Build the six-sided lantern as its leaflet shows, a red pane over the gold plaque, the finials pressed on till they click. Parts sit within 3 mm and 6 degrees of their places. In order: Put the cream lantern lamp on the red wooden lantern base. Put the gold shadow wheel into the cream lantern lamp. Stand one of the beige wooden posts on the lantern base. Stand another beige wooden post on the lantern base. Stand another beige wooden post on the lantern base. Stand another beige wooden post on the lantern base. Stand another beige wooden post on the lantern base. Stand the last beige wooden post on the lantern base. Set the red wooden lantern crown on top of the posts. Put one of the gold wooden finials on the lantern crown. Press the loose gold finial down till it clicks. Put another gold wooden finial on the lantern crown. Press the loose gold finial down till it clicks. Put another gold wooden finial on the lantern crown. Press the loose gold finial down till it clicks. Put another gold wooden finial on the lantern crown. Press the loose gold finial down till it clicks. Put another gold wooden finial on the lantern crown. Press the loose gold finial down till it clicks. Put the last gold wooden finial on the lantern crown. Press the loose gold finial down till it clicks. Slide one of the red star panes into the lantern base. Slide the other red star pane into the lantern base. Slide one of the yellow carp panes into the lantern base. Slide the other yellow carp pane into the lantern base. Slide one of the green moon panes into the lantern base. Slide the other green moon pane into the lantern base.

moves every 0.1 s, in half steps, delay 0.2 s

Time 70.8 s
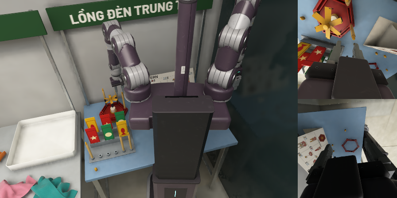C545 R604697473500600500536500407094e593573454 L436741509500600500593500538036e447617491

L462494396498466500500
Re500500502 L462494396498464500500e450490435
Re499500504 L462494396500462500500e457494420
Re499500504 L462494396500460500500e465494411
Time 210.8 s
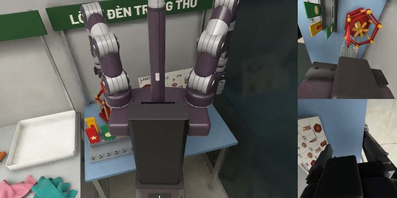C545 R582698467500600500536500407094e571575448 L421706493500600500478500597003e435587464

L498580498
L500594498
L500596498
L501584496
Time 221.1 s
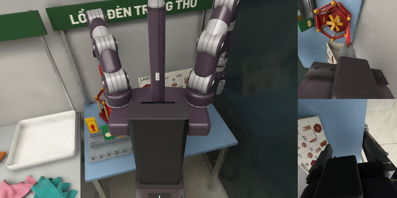C545 R582698467500600500536500407094e571575447 L413699531500600500477500597003e433599480

L499506496
L499506496
L501508496
L501508496
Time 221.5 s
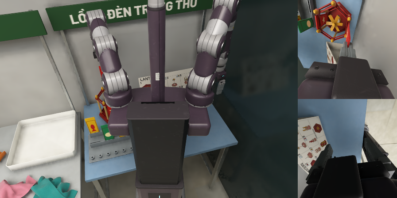C545 R582698467500600500536500407094e571575447 L412701531500600500477500597003e433600481

L501508496
L500508498
L500508498
L500506498
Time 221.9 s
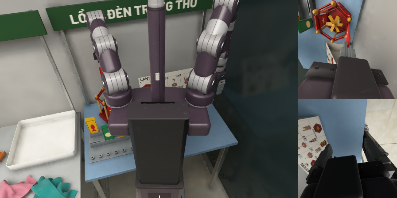C545 R582698467500600500536500407094e571575447 L412704531500600500477500597003e432601481

L500506498
hold
hold
hold
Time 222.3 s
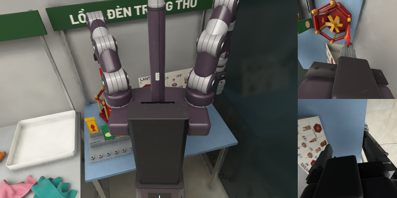C545 R582698467500600500536500407094e571575447 L412706531500600500477500597003e432603482

hold
L500512498
L500532498
L500558498
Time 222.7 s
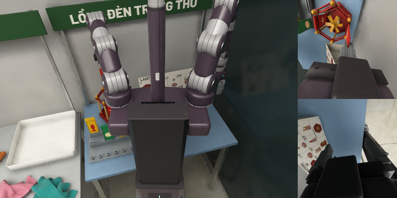C545 R582698467500600500536500407094e571575447 L412707531500600500477500597003e432603482

L500582498
L501594496
L501596496
L500586498
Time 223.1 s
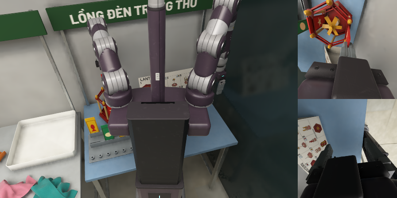C545 R582698467500600500536500407094e571575447 L413724531500600500477500597003e430615487

L500570498
L501548496
L501528496
L500512498
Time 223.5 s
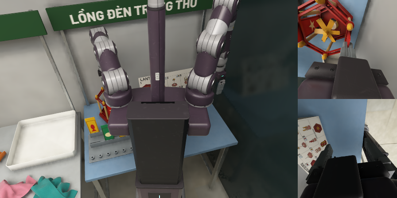C545 R582698467500600500536500407094e571575447 L412739531500600500477500597003e429627491

hold
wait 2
L500500498
L498504498
L496506497
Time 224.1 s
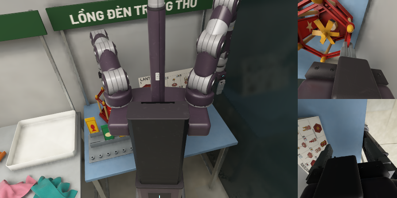C545 R582698467500600500536500407094e571575447 L412741531500600501477499597003e429629491

L498508498
L500508498
L500508498
L500508498
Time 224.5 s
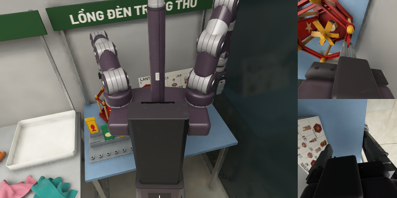C545 R582698467500600500536500407094e571575447 L412743531500600500477500597003e428630491

L501498496
hold
hold
hold
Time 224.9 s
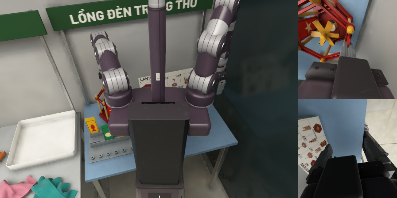C545 R582698467500600500536500407094e571575447 L412743531500600501477499597003e428631491

hold
hold
L500498498
L500502498
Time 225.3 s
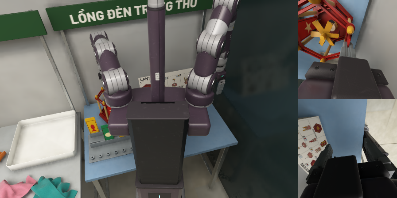C545 R582698467500600500536500407094e571575447 L412743531500600501477499597003e428631491

L500506498
L498508498
L498508498
L498506498
